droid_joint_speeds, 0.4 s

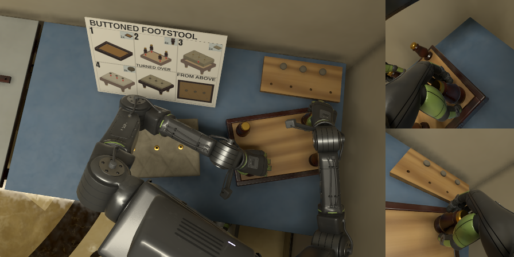R joints 34 26 -40 94 26 -72 26, 545 -140 79, -1 -1 -100, 97 24 -1, 48, tips 15 15 124, 21 79 125, 4 78 126, -12 79 121, -28 82 110. L joints 37 21 -75 121 30 -72 23, 293 -66 80, -1 1 -100, -44 90 1, 49, tips 15 -15 125, 21 -79 126, 4 -79 125, -12 -79 122, -28 -82 109. Torso joints 451. Base. Camera 130 47 1236, 15 10 -98, 55 -83 0

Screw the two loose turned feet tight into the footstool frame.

[0.17, 0.15, -0.09, -0.25, 0.88, 0.25, -1.16, 0.74, 0.000, 0.006, 0.000, 0.000, -0.010, 0.000, 0.000, -0.010, 0.000, -0.001, -0.013, 0.000, 0.000, -0.011, 0.000, -0.30, -0.22, 0.02, 0.07, -0.79, -0.56, 0.79, 0.57, 0.000, -0.005, -0.001, 0.000, 0.000, 0.000, 0.000, -0.003, 0.000, 0.000, 0.012, 0.000, 0.000, 0.014, 0.000, 0.000, 0.000, 0.000, 0.000]
